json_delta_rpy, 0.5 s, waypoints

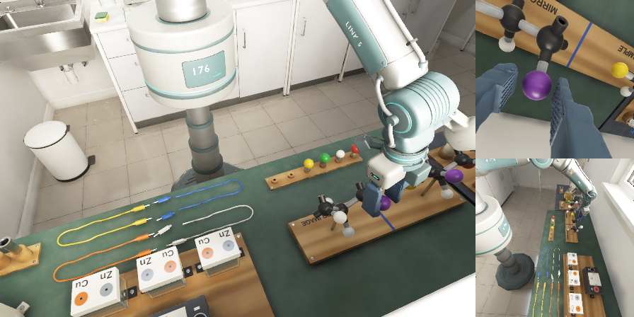R 776 143 195, 8 21 -97, 1 98 21, 44. Base. Camera 914 -285 683, -61 31 -73, 49 87 -4

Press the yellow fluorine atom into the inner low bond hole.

{"arm": {"position": {"x": -53.6, "y": 8.3, "z": 8.1}, "rotation": {"roll": -3.1, "pitch": -15.4, "yaw": -4.7}}}
